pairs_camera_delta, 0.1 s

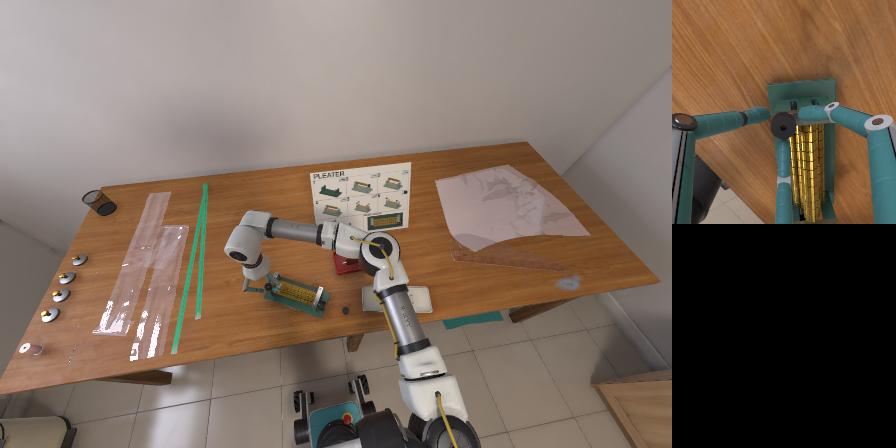R -244 225 900, 1 58 81, 81 -48 34, 35, tips 0 -24 199, 21 12 199, -21 12 200. Camera 1762, 0 -58 -82

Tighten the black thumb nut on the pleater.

position x=+1 y=+0 z=+0 rotation rx=-0.1 ry=-21.1 rz=-29.8 thumb thumb_x=+0 thumb_y=+0 thumb_z=+0 index index_x=+0 index_y=+0 index_z=+0 middle middle_x=+0 middle_y=+0 middle_z=+0
